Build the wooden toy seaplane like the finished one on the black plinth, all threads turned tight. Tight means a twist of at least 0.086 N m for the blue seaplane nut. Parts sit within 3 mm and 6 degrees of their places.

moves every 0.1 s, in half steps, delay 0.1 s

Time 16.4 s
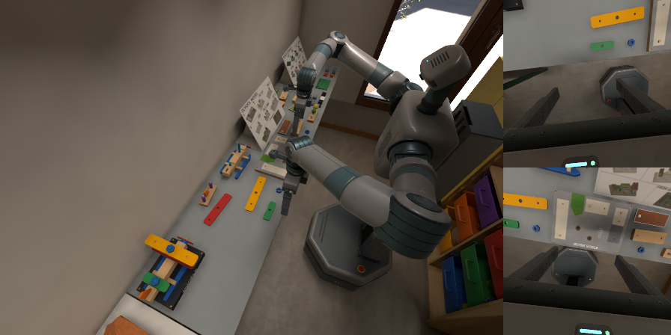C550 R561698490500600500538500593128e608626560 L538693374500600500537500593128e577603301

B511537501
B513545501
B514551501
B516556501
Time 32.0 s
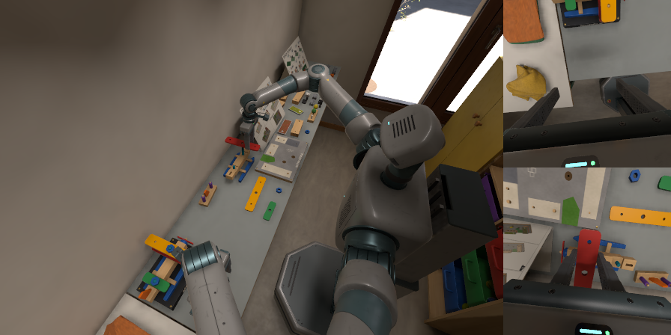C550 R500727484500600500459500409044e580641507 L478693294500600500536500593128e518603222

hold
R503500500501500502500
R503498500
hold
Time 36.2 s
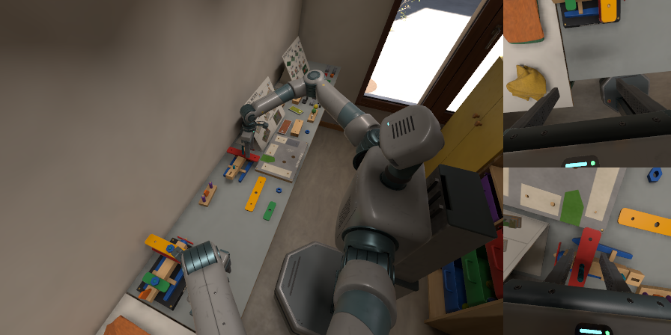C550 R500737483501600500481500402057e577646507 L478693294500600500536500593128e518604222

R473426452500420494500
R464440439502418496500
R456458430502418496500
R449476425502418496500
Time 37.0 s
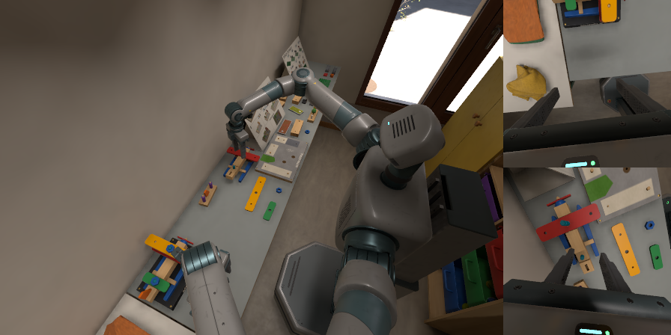C550 R485724463505600504567500425057e556641494 L477693294500600500536500593128e518603222

R433524436503418497500e420514437
R428526440503418500500
R427528444503420500500
R424526447503420500500
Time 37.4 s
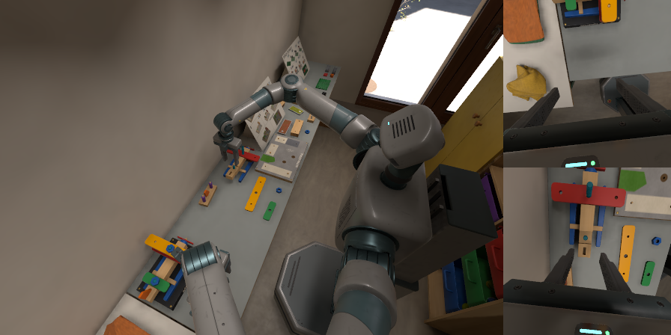C550 R474728452504600508593500463057e544643484 L477693294500600500536500593128e518603222

R420526449504418499500
R419528454504418502500
R418530456504418502500
R425534461504424502500
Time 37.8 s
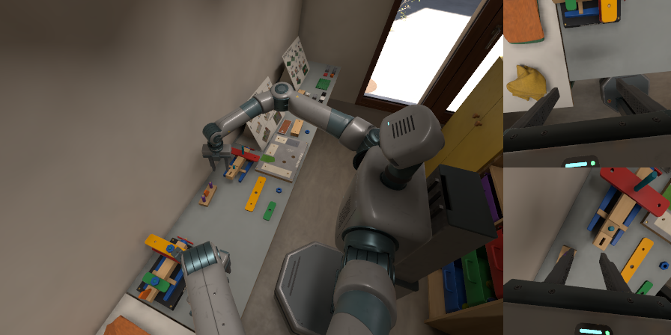C550 R460733444500599511600499509057e534648473 L477693293500600500536500593128e518603222

R435536466504434502500
R452540475503450503500
R470546486
R485540494
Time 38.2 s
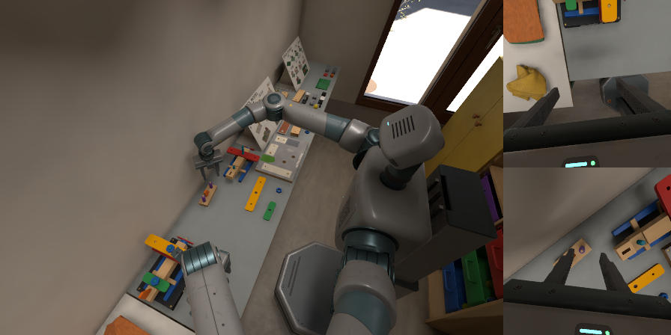C550 R450739438495599511590499543057e528653465 L477693293500600500536500593128e518603222

R496526498
hold
hold
hold
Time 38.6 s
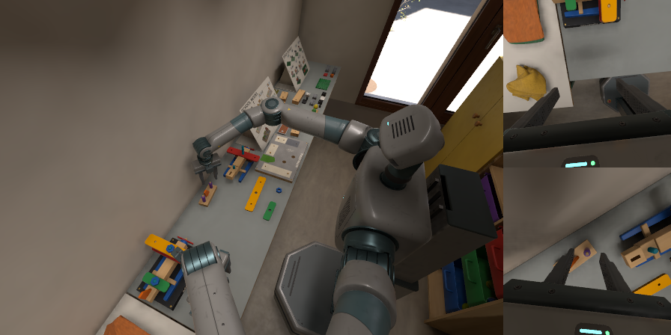C550 R448744438494599511589500546057e528655464 L477693294500600500536500593128e518603222

R503498500500498500500
hold
R504504502500500500475
R504514502500500500500
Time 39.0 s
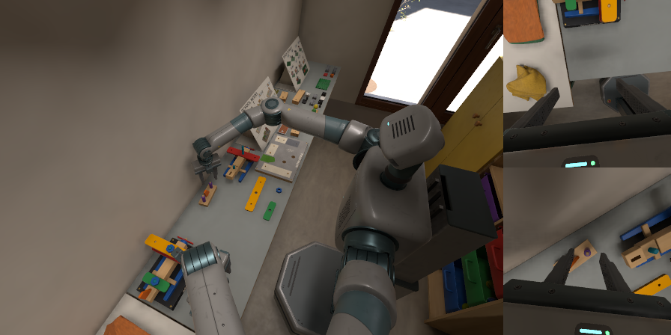C550 R448744438494599511589500546046e528656464 L477693294500600500536500593128e518603222

R504528502
R504542502
R503548500
R503544500
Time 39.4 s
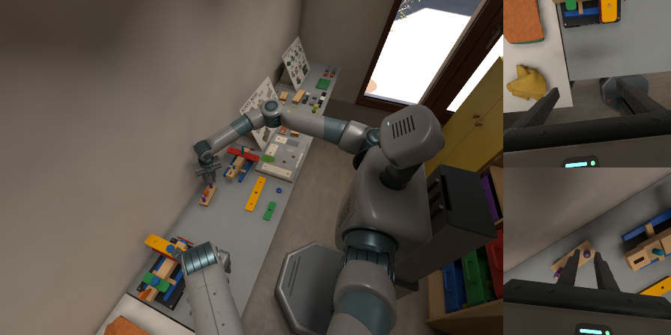C550 R449750438495599512589499546032e527659464 L477693294500600500536500593128e518603222

R503536500
R504530502
R503520500
hold
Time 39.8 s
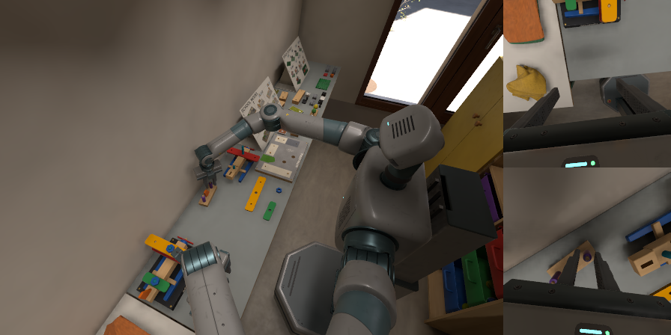C550 R449756438495599512589499546032e527663463 L477693294500600500536500593128e518603222

hold
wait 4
R504498502
R505498503
hold
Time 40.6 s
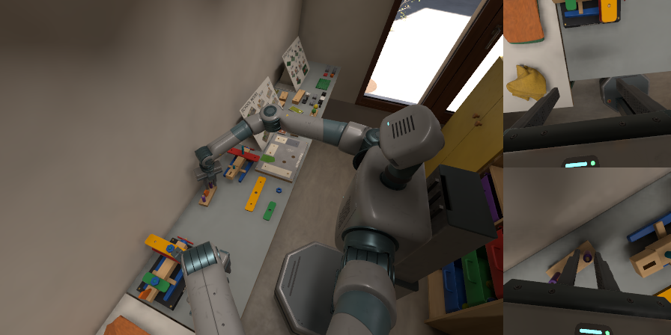C550 R449756438494599512589500546032e527663463 L477693294500600500536500593128e518603222

R503498503
hold
hold
hold
R503498500501500502468
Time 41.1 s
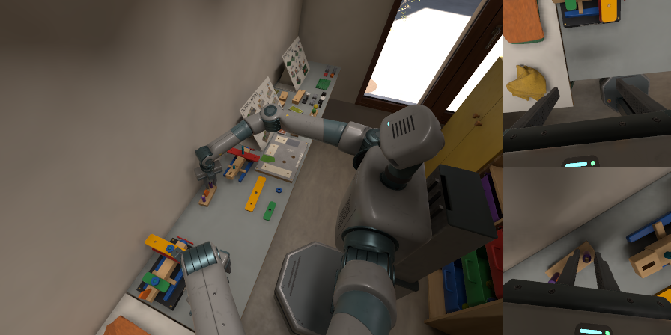C550 R449757438494599512589500546032e527663463 L477693294500600500536500593128e518603222

hold
hold
hold
hold
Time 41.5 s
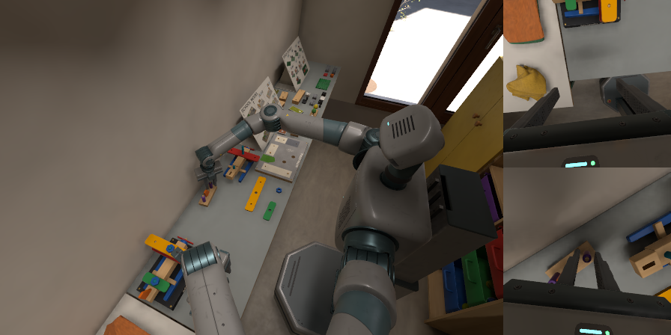C550 R449757438494599512589500546017e527663463 L477693294500600500536500593128e518603222

hold
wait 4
R503486500
R504472502
R511456509
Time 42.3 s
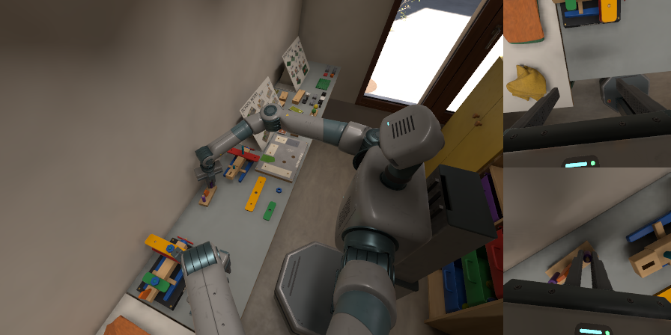C550 R449755438494599512589500546017e527662463 L477693294500600500536500593128e518603222

R520446520e512464524
R539440546e533456551
R559440570e552456574
R573442593e567456588 Le495496507
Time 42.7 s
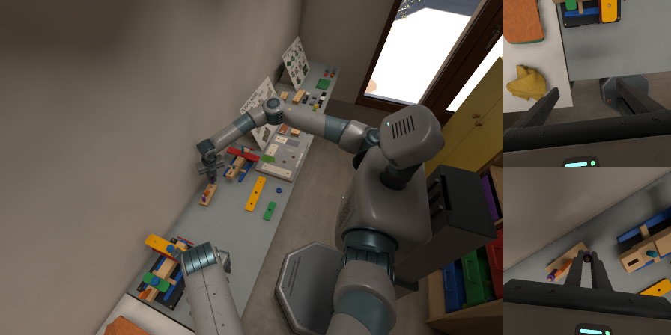C550 R454746444493599512589500546017e532655471 L477693293500600500536500593128e518603222

R577446603
R573448611499500498500
R566450615
R555450618
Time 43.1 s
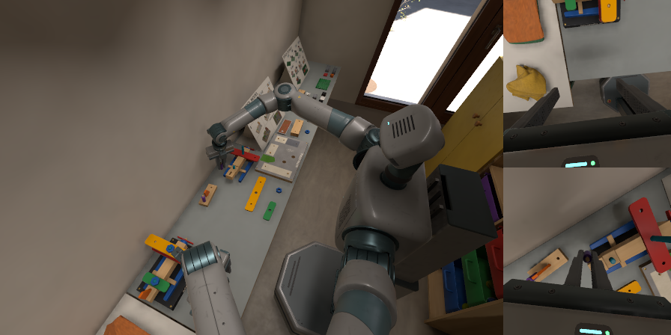C550 R465738461493599512589500546017e545649486 L478693294500600500536500593128e518603222

R548450622
R539452627
R532456628
R524466618
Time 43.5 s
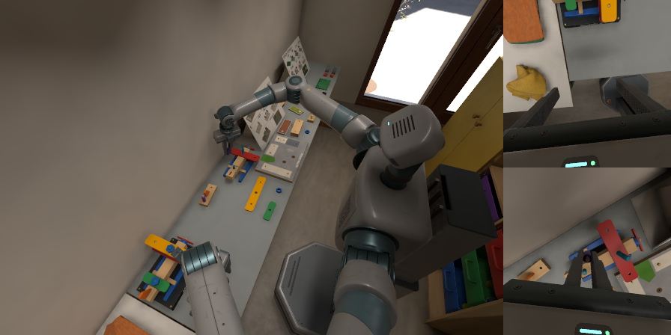C550 R471730482494599511589500546017e557646495 L478693294500600500536500593128e518603222

R518480602e532494520
R512506573
R508524546
R504526520
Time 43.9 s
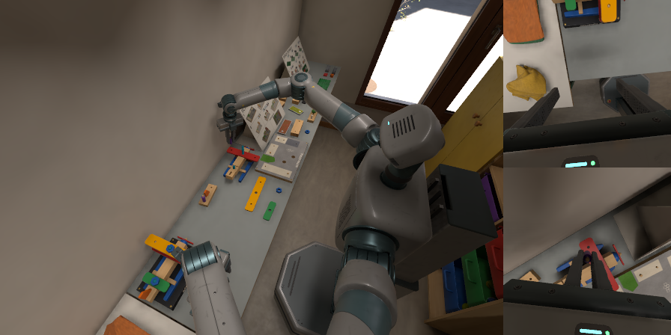C550 R474730496494599511589500546017e561646498 L478693294500600500536500593128e518603222

R502516506501500502500
hold
hold
R503498500
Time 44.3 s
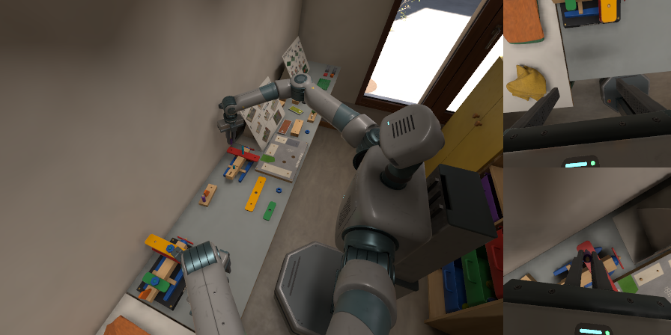C550 R474732496494599512589500546017e561647498 L478693294500600500536500593128e518603222

hold
R502504499
R503514497
R502526496
R503538497
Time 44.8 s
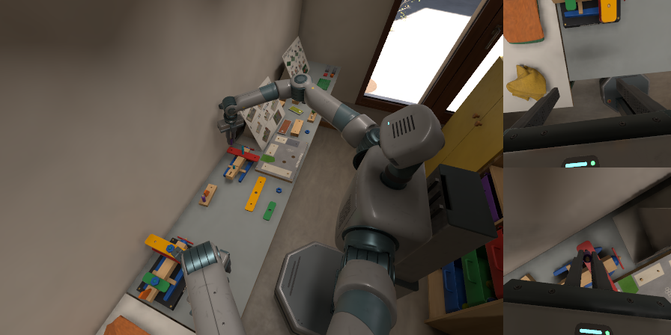C550 R474733496494599512589500546017e561648498 L478693294500600500536500593128e518603222

R502540499
R502534499
R502526499
R503520500
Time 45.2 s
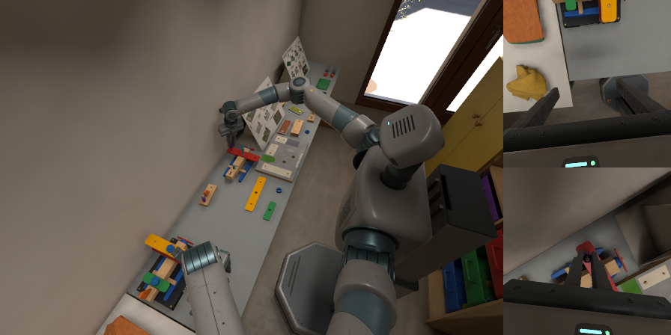C550 R474739496494599512589500546017e560651498 L477693294500600500536500593128e518603222

R503518500
R503518500
R502514499
hold
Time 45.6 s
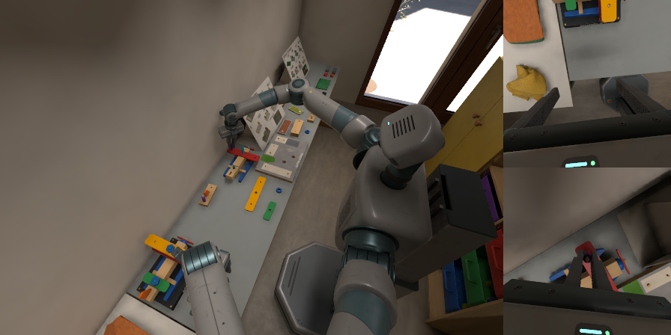C550 R474743496494599512589500546017e560653498 L478693294500600500536500593128e518603222

hold
R503500500
hold
hold
R503498500500500500515
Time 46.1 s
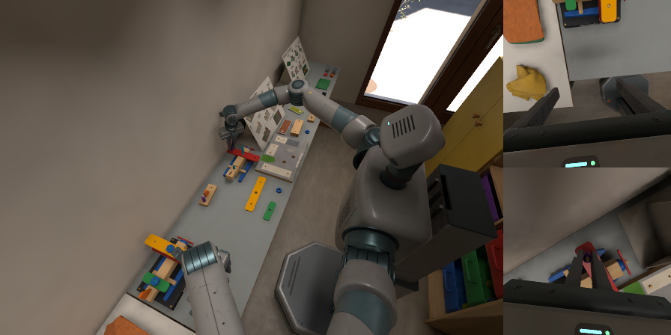C550 R474744496493599512589500546017e560653498 L478693294500600500536500593128e518603222

hold
hold
hold
R502488499
R502472499
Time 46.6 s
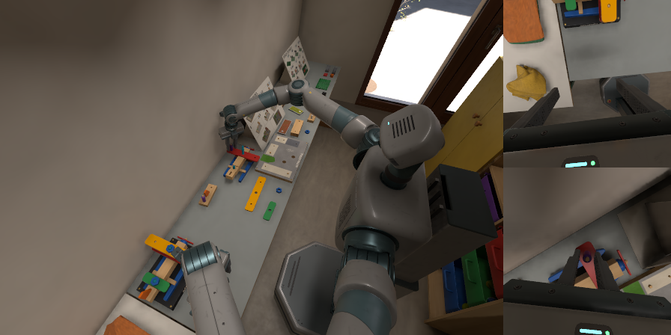C550 R474744496494599512589500546032e560653498 L478693294500600500536500593128e518603222

R500450497
R501430492
R496430467
R492448428
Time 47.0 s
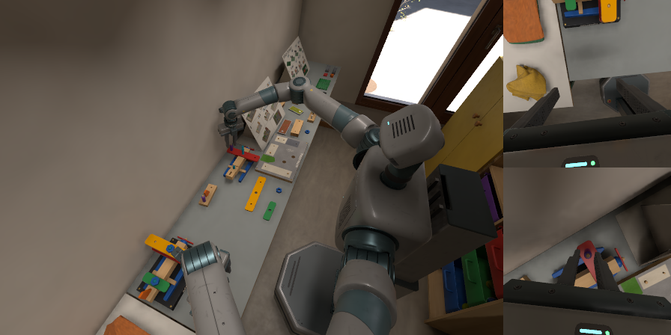C550 R473734495493599512589500546032e561649498 L478693294500600500536500593128e518603222

R483472394e459474470
R478492375e445486460
R474502370
R471508370
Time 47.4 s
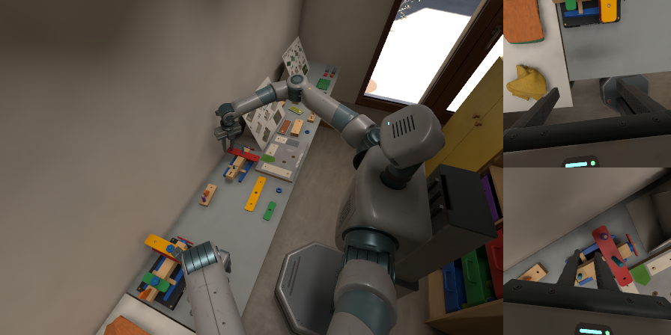C550 R470731476494599512589500546032e554645493 L477693294500600500536500593128e518603222

R467508368500502500500
R461510370500506500500
R457510372500510500500
R449510375498516501500
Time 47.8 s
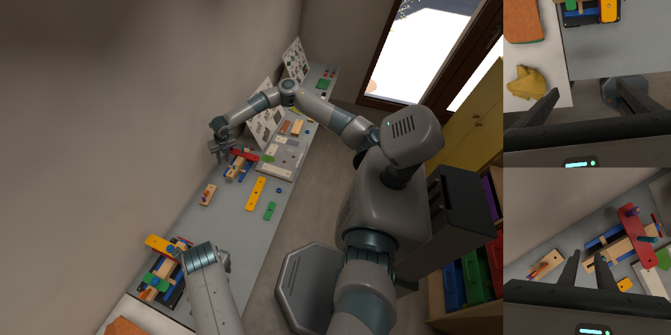C550 R464733455494599513590500544032e542646483 L478693294500600500536500593128e518603222

R445508379498518501500
R440510380498520501500e422512398
R437510383498520501500
R433510384500520500500
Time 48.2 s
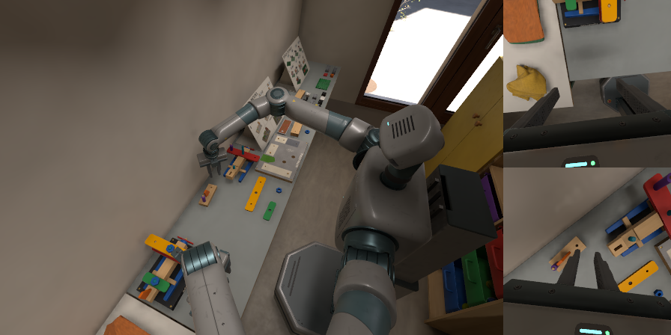C550 R454735435496599513594500534032e529648467 L477693294500600500536500593128e518603222

R435514395500518500500
R442522407498516501500
R459534433498514501500
R474542459500510503500
